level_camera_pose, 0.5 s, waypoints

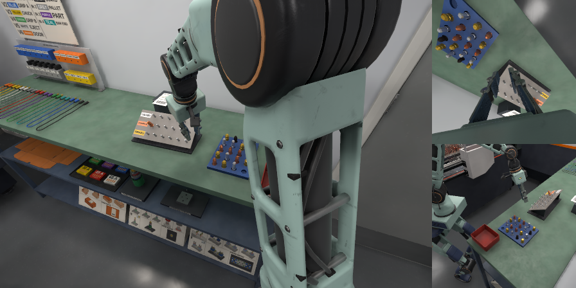R -84 426 547, 0 94 33, -81 19 -56, 27. Base. Camera 561, 0 66 75, 100 0 0
R479607387500594533419519444027 B500500500

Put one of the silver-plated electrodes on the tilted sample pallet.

R515616371493599514410499457027
